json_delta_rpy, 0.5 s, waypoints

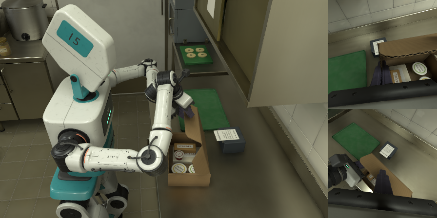R 491 36 1153, 40 31 -86, 61 -79 0, 0. L 516 146 1020, 74 0 -68, -1 -100 -1, 2. Base. Camera 399 -917 1916, -2 79 -61, 100 2 0

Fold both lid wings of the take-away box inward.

{"right": {"position": {"x": -12.2, "y": -3.7, "z": -51.6}, "rotation": {"roll": -0.6, "pitch": 0.9, "yaw": 0.2}}, "left": {"position": {"x": 1.7, "y": 2.4, "z": -0.9}, "rotation": {"roll": 0.6, "pitch": 1.6, "yaw": 0.8}, "grip": 0.00}}
